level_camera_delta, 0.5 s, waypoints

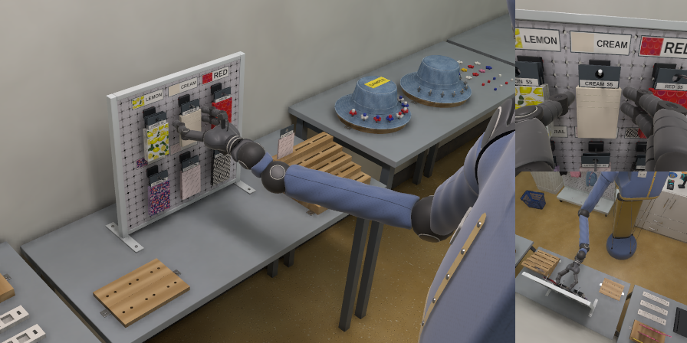R -147 952 1692, -67 1 74, 74 1 67, 81, tips 0 -57 176, 15 46 178, -15 47 178. Base. Camera 2076, 3 56 83, 100 -5 0

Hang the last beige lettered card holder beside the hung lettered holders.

R500500500500500500508t500500500i500509500m500508500
